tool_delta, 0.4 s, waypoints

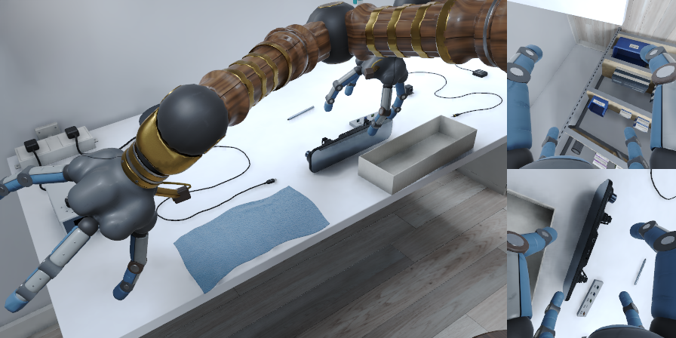R 238 578 1084, -34 94 10, -17 -16 97, 158, tips 0 -85 180, 93 0 180, 0 93 180, -93 0 180. L -306 431 473, -76 64 1, 64 76 -16, 195, tips 0 110 179, 110 0 179, 0 -110 179, -110 0 179. Camera 712, -5 57 82, 100 8 0

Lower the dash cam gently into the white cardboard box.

R501500511517499527473t500510499i483500499m500483499r517500499 L500500500
